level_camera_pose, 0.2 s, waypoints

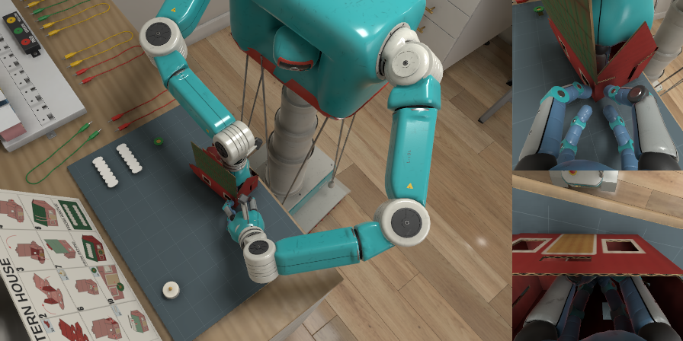R -20 995 479, -1 100 -2, 8 -2 -100, 0, tips 0 -3 123, 6 0 123, 0 4 123, -6 0 123. L -8 973 410, -24 57 78, 56 -58 59, 25, tips 0 19 123, 19 0 123, 0 -19 123, -19 0 123. Base. Camera 1017, 3 88 47, 100 -4 0
R495749370499600498508498400000t500500500i500500500m500500500r500500500 L498743353476557578556442559025t500500500i500500500m500500500r500500500 B500500500

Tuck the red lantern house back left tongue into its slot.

R495752370499600499508499400000t500529475i462500461m500463461r539500461 L498743353476557578556442559029t500504501
